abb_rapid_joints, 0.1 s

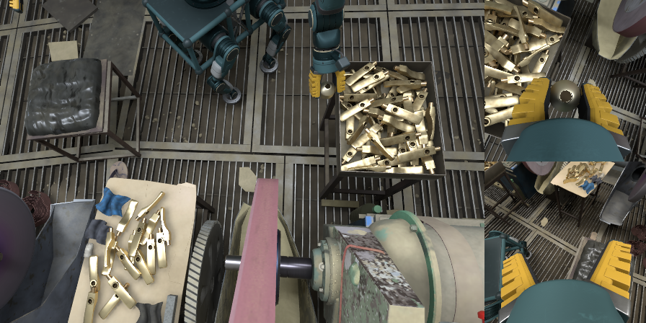R joints 18 58 4 107 62 31 20, 527 -86 737, 14 76 -64, 99 -12 7, 87. L joints 89 54 -6 111 146 41 3, 83 642 608, 28 49 -83, 86 -51 0, 41. Torso joints 45. Camera 494 869 1378, -12 -28 -95, -75 65 -10
T_ROB_R: MoveAbsJ [17.9,57.5,4.5,107.0,62.1,30.7,19.7], vmax, fine, tool0;
T_ROB_R: g_MoveTo 87.0;
T_ROB_L: MoveAbsJ [89.5,53.8,-5.7,111.3,146.1,41.3,2.5], vmax, fine, tool0;
T_ROB_L: g_MoveTo 40.5;
Set_torso [45.1];

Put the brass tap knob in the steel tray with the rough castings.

T_ROB_L: MoveAbsJ [93.8,55.7,-5.6,105.4,144.6,39.2,8.2], vmax, fine, tool0;
T_ROB_L: g_MoveTo 31.1;
